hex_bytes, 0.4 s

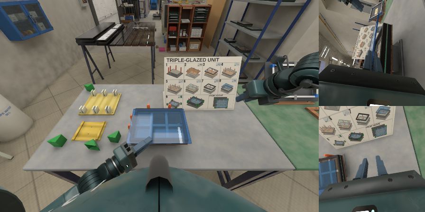R 329 297 338, -1 85 53, 100 1 1, 24. L -41 405 215, 75 2 66, -1 100 -2, 4. Base. Head 0 45. Camera 548, 0 71 71, 100 0 0

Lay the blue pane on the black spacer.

800800800800800800C757E294381A83E825834FFF800800800800800
